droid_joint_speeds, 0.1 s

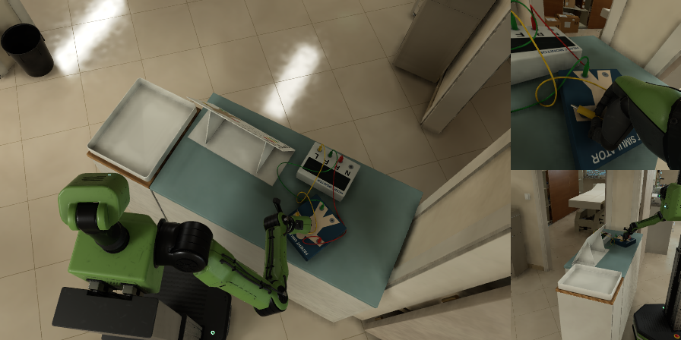R joints -22 41 96 -64 110, 334 -486 871, 25 5 -97, 8 -100 -3, 0, tips 17 36 106, 19 54 107, 6 44 66, -10 41 59. Torso joints 874. Base. Camera -171 -323 2526, 39 1 -92, 11 -99 3

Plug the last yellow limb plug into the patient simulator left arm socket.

[-0.03, 0.05, 0.08, -0.05, 0.04, 1.00, 0.000, 0.000, 0.000, 0.000, 0.000, 0.000, 0.000, 0.000, 0.000, 0.000, 0.000, 0.000, 0.000, 0.000, 0.000, 0.00]
